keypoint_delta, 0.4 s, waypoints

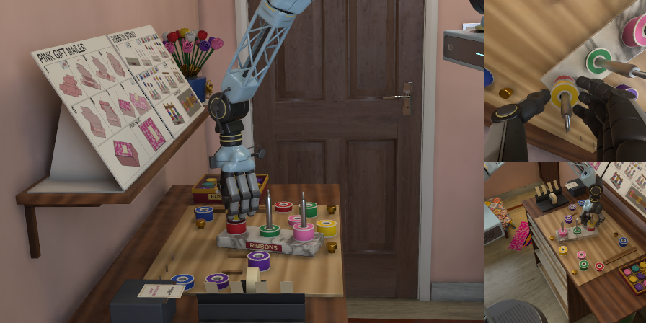R -43 572 1719, 2 100 -4, 46 -4 -89, 50, tips 0 -39 176, 30 28 178, 0 34 179, -30 27 177. Camera 680, -1 25 97, 100 4 0

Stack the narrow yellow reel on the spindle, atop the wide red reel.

R500507499507499488493502516t500504500i500500500m500493499r500500500
